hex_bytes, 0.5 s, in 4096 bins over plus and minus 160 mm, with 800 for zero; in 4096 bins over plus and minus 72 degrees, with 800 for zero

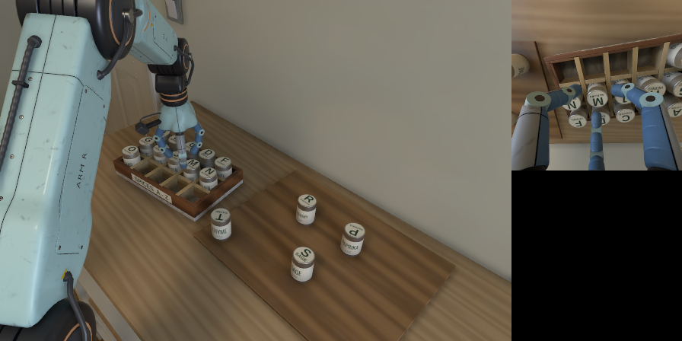R -173 557 765, 0 100 1, -24 -1 97, 51, tips 0 -33 147, 28 16 147, -29 16 146. Base. Camera 678, 1 62 79, 100 -1 0

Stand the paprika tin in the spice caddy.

32B42A8077FC801BB8A55800800800800800800800800800800800800
